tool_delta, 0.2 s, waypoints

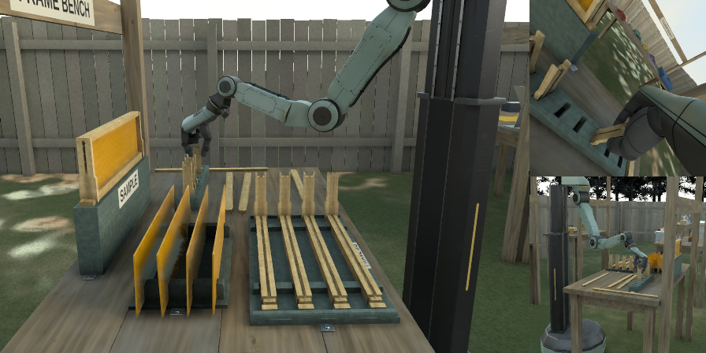R -240 330 1580, -1 97 24, -100 0 -4, 11, tips 19 33 148, 21 74 150, 8 52 82, -13 48 73. Base. Camera 440, 0 26 97, 100 0 0

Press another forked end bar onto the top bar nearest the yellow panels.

R497500490500500500489t502518495i503482494m500500497r500501498 B500500500
